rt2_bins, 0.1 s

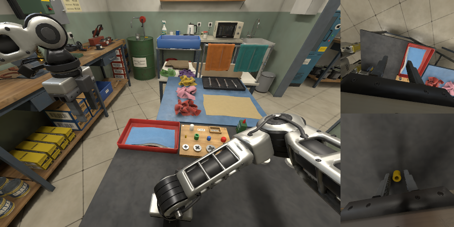R 244 -3 21, 5 -1 -100, -11 -99 0, 36. L 437 253 298, 0 -1 -100, 99 -10 0, 50. Base. Head 0 39. Camera 126 0 543, 78 0 -63, 0 -100 0

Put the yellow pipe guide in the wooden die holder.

0 128 128 128 128 128 128 255 128 128 128 128 128 128 138 128 128 128 128 128
